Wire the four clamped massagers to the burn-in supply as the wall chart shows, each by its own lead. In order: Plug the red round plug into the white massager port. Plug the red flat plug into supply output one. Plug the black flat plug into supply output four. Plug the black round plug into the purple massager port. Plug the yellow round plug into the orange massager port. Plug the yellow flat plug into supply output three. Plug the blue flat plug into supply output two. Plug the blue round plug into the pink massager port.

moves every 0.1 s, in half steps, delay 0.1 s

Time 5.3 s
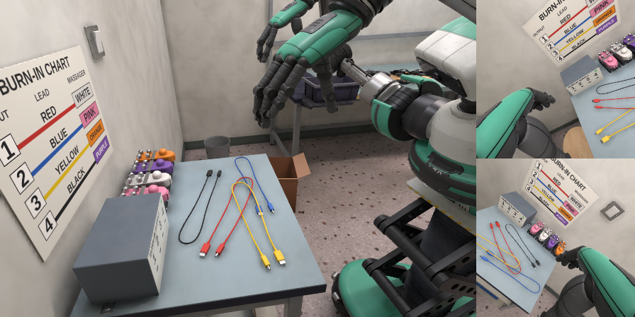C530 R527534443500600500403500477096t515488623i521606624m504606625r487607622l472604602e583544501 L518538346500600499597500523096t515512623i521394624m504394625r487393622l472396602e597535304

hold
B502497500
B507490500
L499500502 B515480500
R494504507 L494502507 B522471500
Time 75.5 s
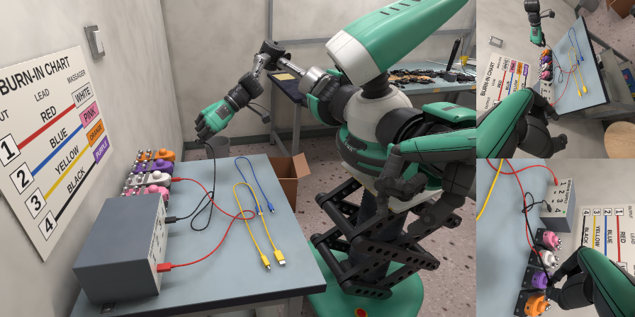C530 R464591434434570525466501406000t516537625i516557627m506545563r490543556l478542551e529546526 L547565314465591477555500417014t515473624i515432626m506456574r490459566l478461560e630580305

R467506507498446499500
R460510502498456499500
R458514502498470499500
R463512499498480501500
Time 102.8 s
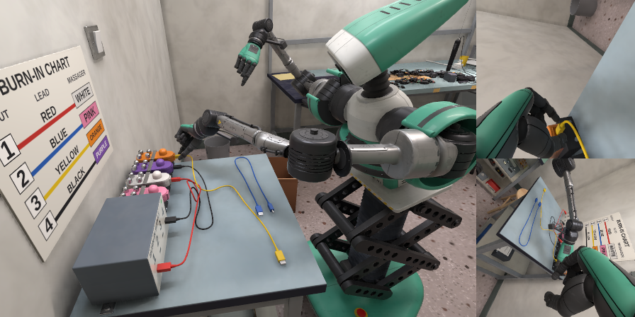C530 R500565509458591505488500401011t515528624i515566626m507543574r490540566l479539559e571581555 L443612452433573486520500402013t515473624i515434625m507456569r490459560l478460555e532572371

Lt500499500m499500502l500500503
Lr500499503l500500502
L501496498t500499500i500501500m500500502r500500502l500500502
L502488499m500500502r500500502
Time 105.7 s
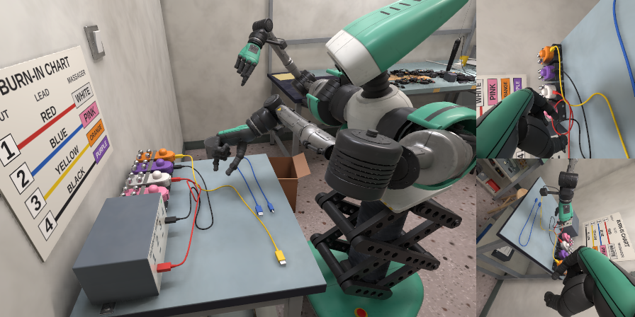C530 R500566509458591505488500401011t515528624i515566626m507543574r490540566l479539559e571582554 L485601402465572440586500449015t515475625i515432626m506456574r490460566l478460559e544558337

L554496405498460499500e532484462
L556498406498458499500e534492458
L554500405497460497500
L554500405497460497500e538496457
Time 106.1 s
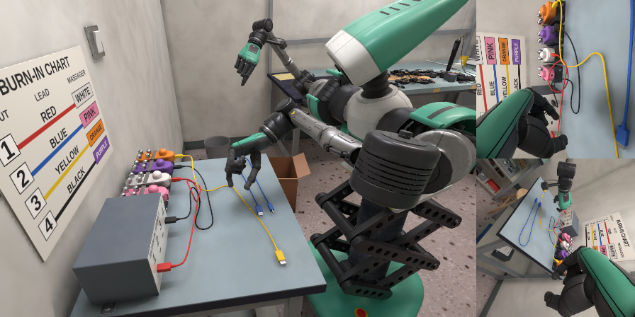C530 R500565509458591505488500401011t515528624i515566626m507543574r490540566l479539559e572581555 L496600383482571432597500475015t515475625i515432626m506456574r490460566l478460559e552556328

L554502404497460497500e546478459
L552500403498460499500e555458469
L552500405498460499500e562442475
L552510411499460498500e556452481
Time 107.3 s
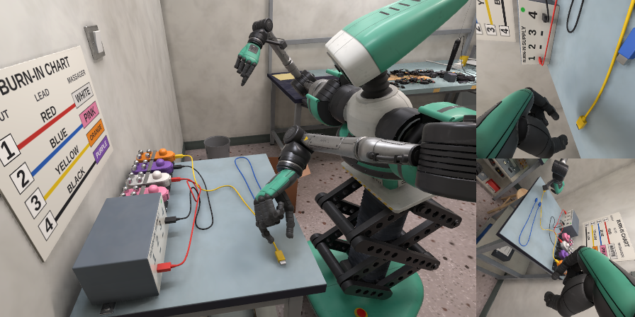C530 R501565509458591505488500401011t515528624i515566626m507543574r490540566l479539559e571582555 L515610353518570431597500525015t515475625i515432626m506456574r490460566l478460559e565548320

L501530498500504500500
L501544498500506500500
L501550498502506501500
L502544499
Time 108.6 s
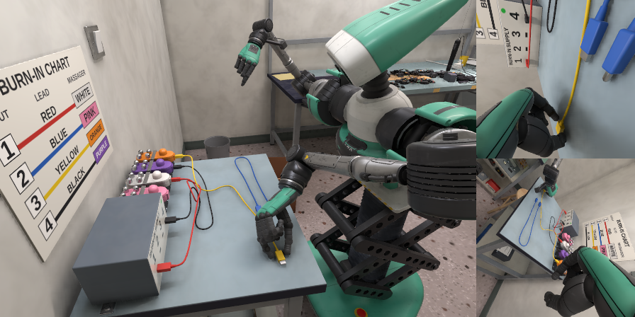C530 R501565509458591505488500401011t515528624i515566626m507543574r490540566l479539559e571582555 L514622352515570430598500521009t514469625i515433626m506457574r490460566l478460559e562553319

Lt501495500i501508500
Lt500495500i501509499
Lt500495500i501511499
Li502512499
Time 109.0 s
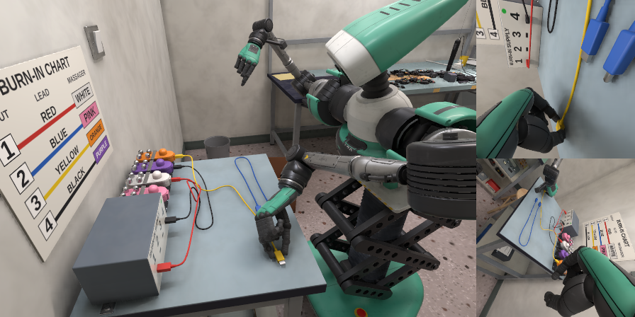C530 R501565509458591505488500401011t515528624i515566626m507543574r490540566l479539559e571582555 L514622352515570430598501521003t515465625i515436627m506457574r490460566l478460559e562553319

Lt501496498i502510497
Lt501491496i502514495m500500498r500500498l501500498
Lt502487495i503517493m500500497r500500497
Li503516494m500500497r500500497l501500497
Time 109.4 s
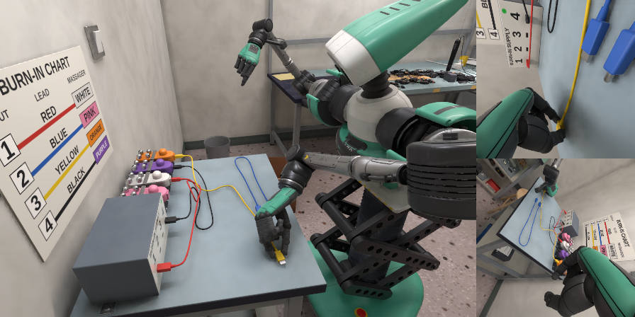C530 R500565509458591505488500401011t515528624i515566626m507543574r490540566l479539559e571582555 L514622352515570430598501521002t515464624i515438627m506456573r490460565l479460558e562553319

Lm500500497r500500497
Lm500500497r500500497l500500498
Lm500500497r500500497l500500498
hold
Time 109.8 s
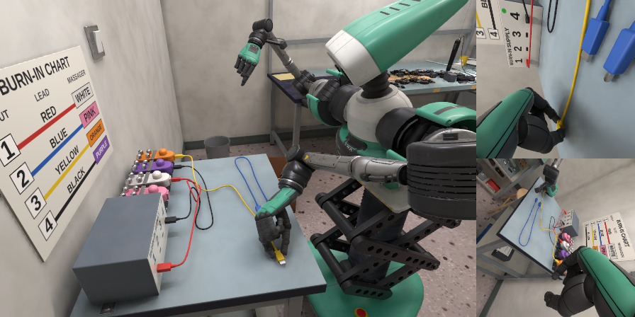C530 R501565509458591505488500401011t515528624i515566626m507543574r490540566l479539559e571582554 L514622352515570430598501521001t515464624i515438626m507456568r490460560l479460555e562553319

Lt501489497m500500497r500499497l500499498
hold
L504496499m500500497r500499498l500499498e504492499
L504484499501502498500e511484497
L502462501500504500500m500500497r499499498l500499498
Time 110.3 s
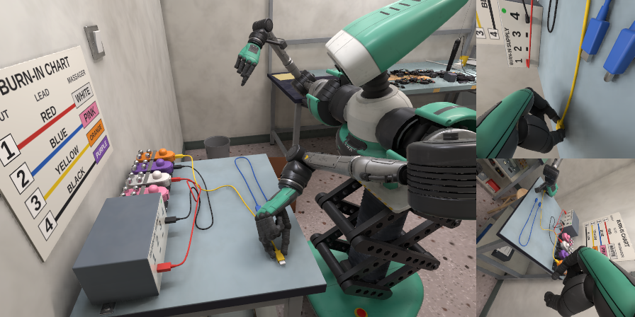C530 R500565509458591505488500401011t515528624i515566626m507543574r490540566l479539559e571582554 L515622352515570431598500521002t515465625i516439626m507456565r490459558l479459552e563552319

L500440500500506500500t501491497i501511497m500499498
L495424503500514500500t501494498i501508498m500499500r500499500l500499500
L488414505501524498500m500500502r500499502l501501501
L475426507500536500500t501493498r500500502l501501502e550480480
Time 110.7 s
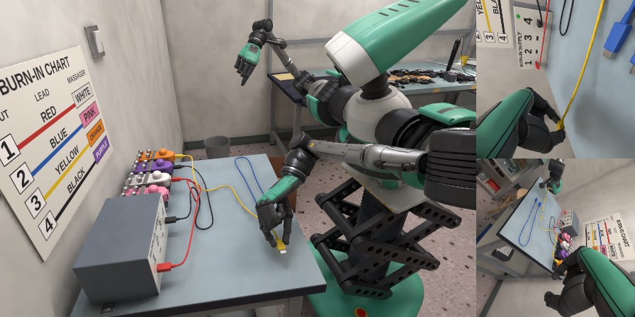C530 R500565509458591505488500401011t515528624i515566626m507543574r490540566l479539559e571582554 L514609352510570430599500514003t515465625i516439626m507455564r490458557l478458551e570547316

L462454509502546501500t501492498m500500502e546496478
L451480510502552501500t501491497i501510497e540510477
L447496509500554500500t501490497i501511497m499500500e538524472
L445500509500556500500t502489497i502512497m500500498r500499499l500499499e537528474
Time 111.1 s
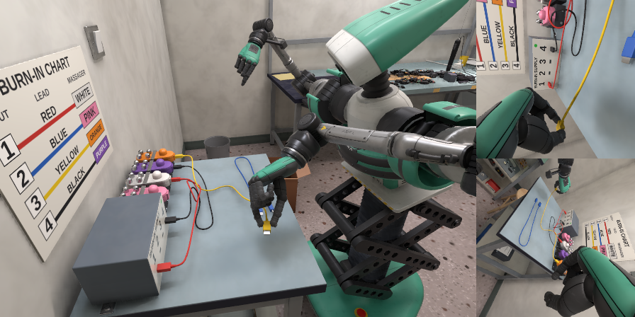C530 R501565509458591505488500401011t515528624i515566626m507543574r490540566l479539559e571582555 L505601355488571430598499482003t515465624i515439626m507455566r490458558l479459553e579548312

L445502509502556501500t502488496i502513496r500499498e537530474
L445500509501556502500t501487496i502514496l500499498e534530477
L445500509501558502500m500500499e530526482
L445504509502558501500
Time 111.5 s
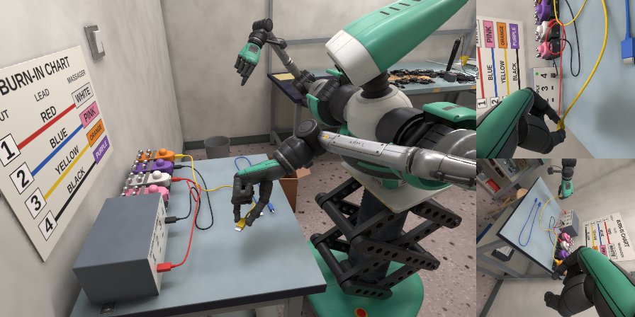C530 R501565509458591505488500401011t515528624i515566626m507543574r490540566l479539559e571582555 L493601357462570440584499446002t515465624i515439626m507455564r490457557l478458551e585553308

L443502508502556499500
L443502508502556501500
L443502508502556501500
L444502506502556501500
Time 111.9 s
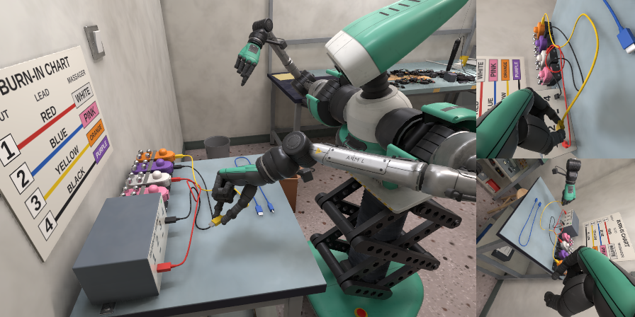C530 R500565509458591505488500401011t515528624i515566626m507543574r490540566l479539559e571582554 L481601360443571459557498418002t515465624i515439627m507455563r490457556l478458551e585555307

L442500505502554501500
L441504503501548502500
L440510499501540502500
L447514496502530501500
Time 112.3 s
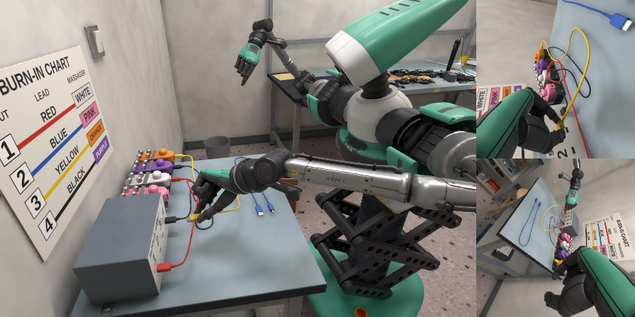C530 R501565509458591505488500401011t515528624i515566626m507543574r490540566l479539559e571582554 L471601362433571479529499404002t515465624i515439627m507455563r490457556l478458551e580557308

L457514497502520501500
L471510498501512502500
Lt502489497i502512496r500499499
L498502499t501493498i501509497
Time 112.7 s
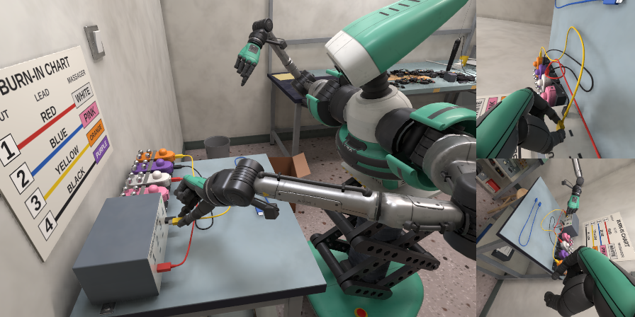C530 R500565509458591505488500401011t515528624i515566626m507543574r490540566l479539559e571582554 L461604361430571491513500401002t515465624i515439627m507455563r490457556l478458551e572563310

Lt501494499i501507498m500500501r500500501l500501501
Lt501492498m500500502r500501502l501501502
L500502500m500500503r500501503
L500516500500504500500l501501502
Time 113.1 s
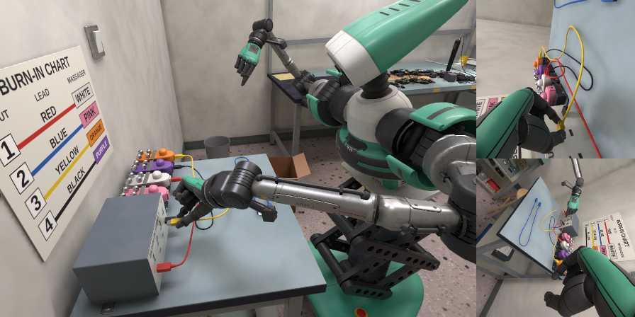C530 R501565509458591505488500401011t515528624i515566626m507543574r490540566l479539559e571582554 L461604361430571491513500401003t515466625i515439626m507455564r490457557l478459552e572563310

L498534499501506498500
L492542500
L484536499501504498500
L484522499
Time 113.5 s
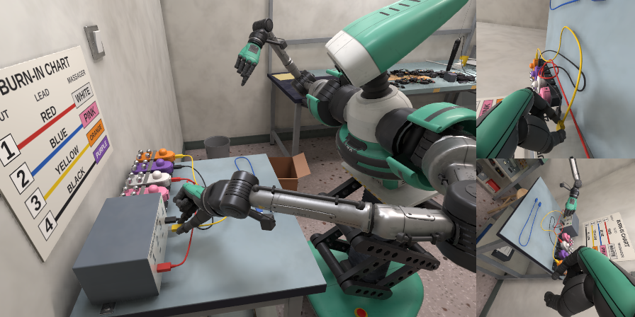C530 R500565509458591505488500401011t515528624i515566626m507543574r490540566l479539559e571582554 L460611361430572493510500400003t515466625i515439626m507455566r490458559l479460554e570567311

L486510498
L490500499
L492498500
L492500498
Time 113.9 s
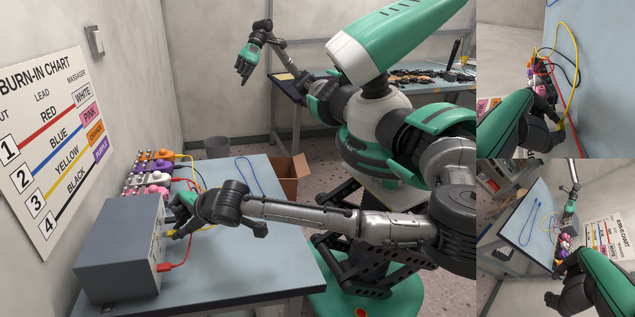C530 R500565509458591505488500401011t515528624i515566626m507543574r490540566l479539559e571582554 L457613361431572494509500400003t515466625i515439626m507455566r490458559l479460554e568569312

L493500496
Li501508498
L494500498t500491497i501509497
Lt500489497i502511497m500500499r500500499l500499499
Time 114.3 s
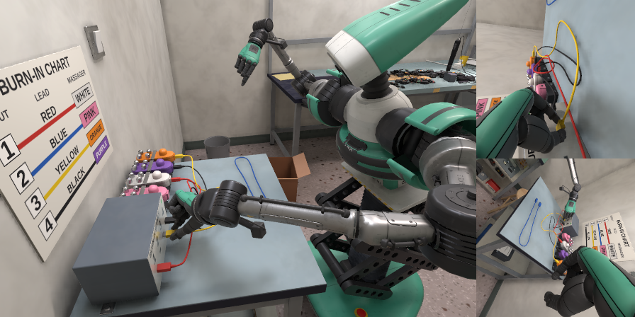C530 R501565509458591505488500401011t515528624i515566626m507543574r490540566l479539559e571582554 L456613361431572494509500400003t516465625i515439626m507455566r490458559l479460554e567569312

Lt500489496i502512496m500500498r500500498
Lt500488496i502513496m500500497l500499498
Lt501481493i503520493m500500499
L497500497t502472488i505528488
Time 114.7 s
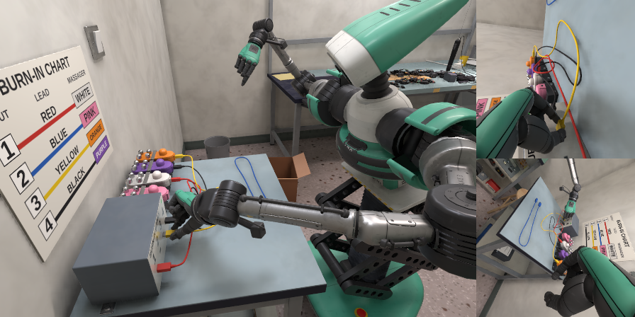C530 R501565509458591505488500401011t515528624i515566626m507543574r490540566l479539559e571582554 L456613361431572494509500400002t516465624i516439626m507455564r490458558l479459552e567569312

L495500494t502471487i505530487m500500499r499499499
L493500494i506530487e497492503
L492500493i505530486e494492505
L490498493r500500499e497496503
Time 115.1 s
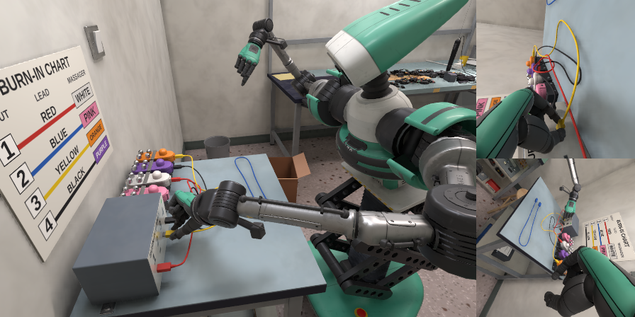C530 R501565509458591505488500401011t515528624i515566626m507543574r490540566l479539559e571582555 L456613360431572494509500400001t516464624i516439626m507455563r490457557l478458552e567569312

L490502493e495504503
L490502493
hold
hold
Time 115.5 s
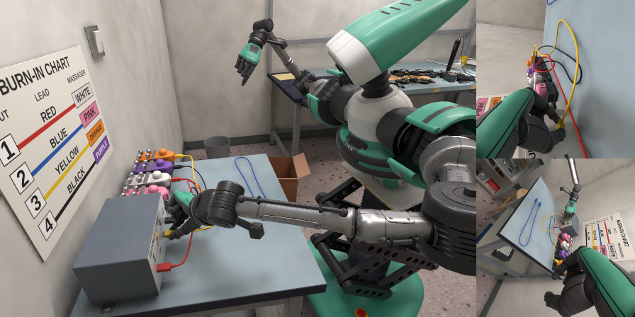C530 R501565509458591505488500401011t515528624i515566626m507543574r490540566l479539559e571582555 L456613360431572495508500400001t516463624i516439626m507455563r490457556l478458551e566568313

hold
L490502493
L488502490
L486502490
L483504487
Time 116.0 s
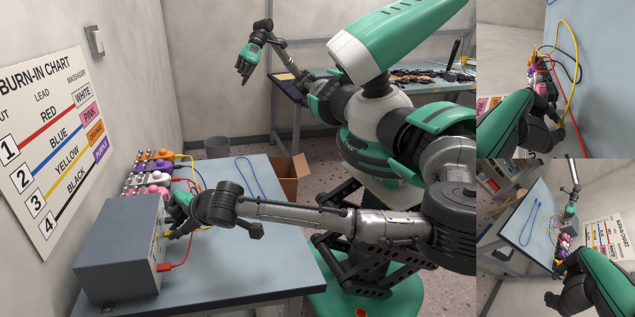C530 R501565509458591505488500401011t515528624i515566626m507543574r490540566l479539559e571582555 L455612360431572495508500400001t516463624i516439626m507455563r490457556l478458551e566568313

L481504486
hold
L484504491
L488502492
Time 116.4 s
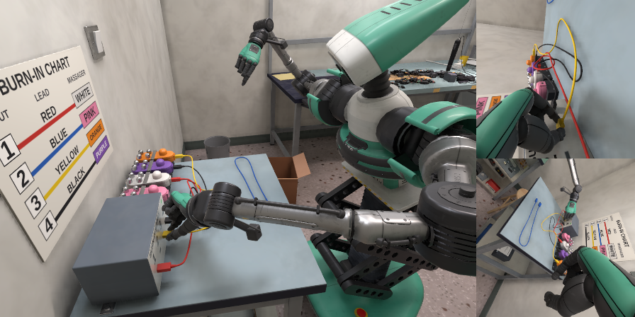C530 R501565509458591505488500401011t515528624i515566626m507543574r490540566l479539559e571582555 L454613360431572495508500400001t516463623i516438627m507455563r490457556l478458551e565569313

L487502494
L487502496
L488502498t501474488i505532485l500500499
L489502497
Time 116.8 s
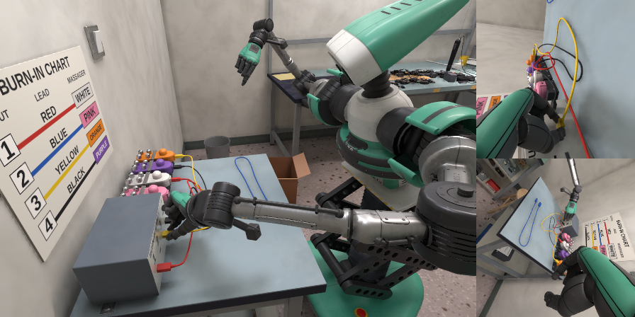C530 R501565509458591505488500401011t515528624i515566626m507543574r490540566l479539559e571582555 L454613360431572495508500400001t517463624i516438627m507455563r490457556l478458551e565569313

hold
hold
L493502496
L495500496
L501500498
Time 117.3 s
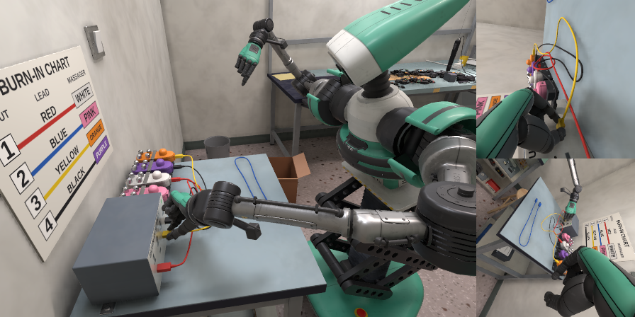C530 R501565509458591505488500401011t515528624i515566626m507543574r490540566l479539559e571582555 L454613360431572494508500400001t517463624i516439626m507455563r490457556l478458551e565569313

L504500501
hold
Lt501477491i504528488
Lt500485495i503520493m500499499
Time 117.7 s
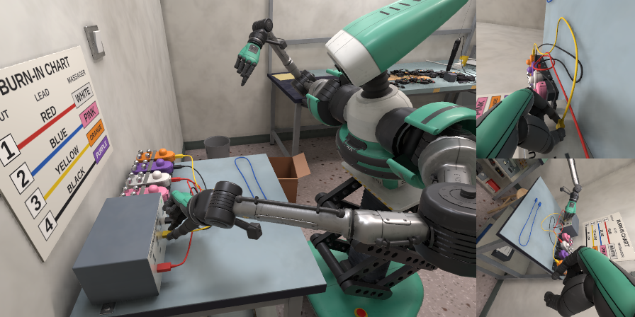C530 R500565509458591505488500401011t515528624i515566626m507543574r490540566l479539559e571582555 L454613360431572494509500400001t516463624i516439626m507455563r490457556l478458551e566569313

Lt500488496i502517494
Lt500486495i502518494
Lt500492498i501509498
Lt500499500i501500500m500501501
Lt500501500i500499500
Lt500501500
Lt500502499i500499499
Lt500503499i500498499
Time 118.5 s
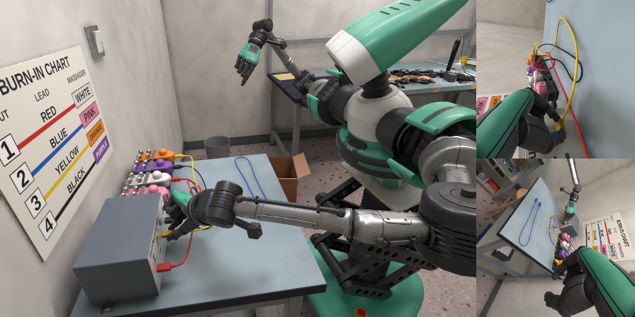C530 R500565509458591505488500401011t515528624i515566626m507543574r490540566l479539559e571582555 L454613360431572494509500400005t516466624i516436627m507455563r490457556l478458551e566569313

Lt500508500i500493499m500501504r500500503l500501503
Li499495499m500501507r500501504
Li499498500m499501507r500502507l501502506
Lt499501500i499501500m499500506l501501503
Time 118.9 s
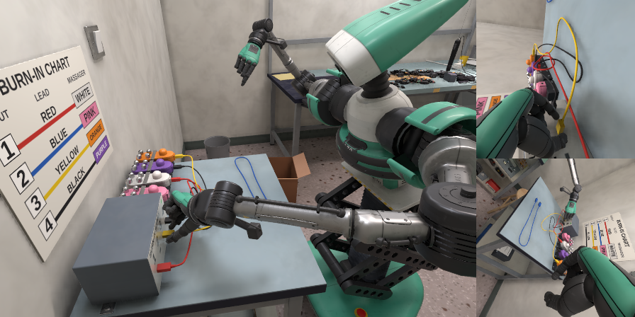C530 R501565509458591505488500401011t515528624i515566626m507543574r490540566l479539559e571582555 L454613360431572494509500400014t516473624i516431625m507457568r490458559l478460553e566569313

Lm500500502r500499503
Lm500500502r500500502l500500502
L499496502m500500502r500500502
L502488501r500501502
L504480501l501500502
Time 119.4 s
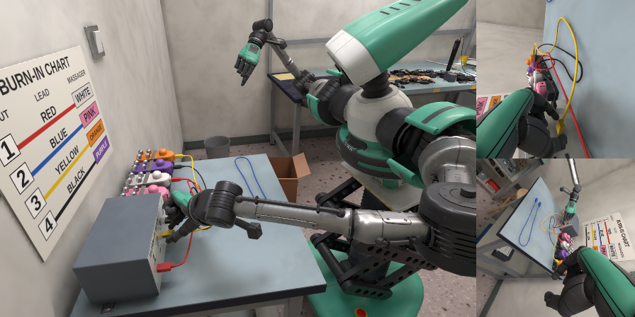C530 R500565509458591505488500401011t515528624i515566626m507543574r490540566l479539559e571582555 L454612360431572494509500400014t515474624i515432626m506457573r490459564l478461558e566568313

L508474500r500501501
L508476502
L506480502
L502488501
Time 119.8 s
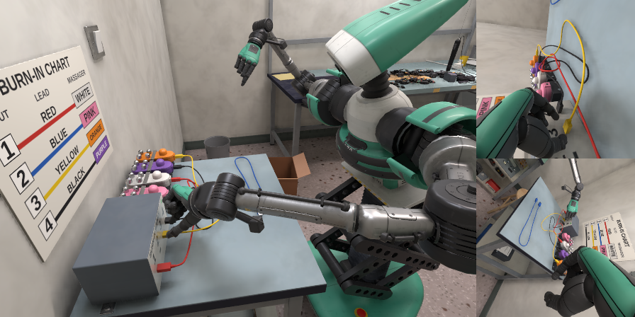C530 R501565509458591505488500401011t515528624i515566626m507543574r490540566l479539559e571582555 L456608361431572494509500400014t515474624i515432626m506457574r490460566l479461559e567567312

hold
L500498500
hold
hold
L514492502500496500500t500501501
